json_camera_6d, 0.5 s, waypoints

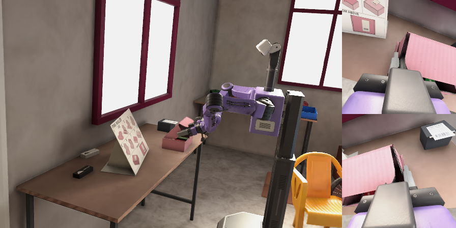R 118 93 2275, -89 27 37, 35 -13 93, 26. L 58 132 2084, -91 29 29, 22 -27 94, 6. Base. Camera 731, 9 -97 -23
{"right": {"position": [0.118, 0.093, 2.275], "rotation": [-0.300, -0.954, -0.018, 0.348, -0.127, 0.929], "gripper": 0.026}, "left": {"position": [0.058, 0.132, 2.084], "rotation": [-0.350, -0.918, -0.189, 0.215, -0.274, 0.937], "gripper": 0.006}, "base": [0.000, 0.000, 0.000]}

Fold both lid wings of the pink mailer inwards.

{"right": {"position": [0.161, 0.057, 2.303], "rotation": [-0.698, -0.706, 0.120, 0.266, -0.100, 0.959], "gripper": 0.026}, "left": {"position": [0.058, 0.133, 2.085], "rotation": [-0.345, -0.918, -0.195, 0.215, -0.280, 0.936], "gripper": 0.006}, "base": [0.000, 0.000, 0.000]}
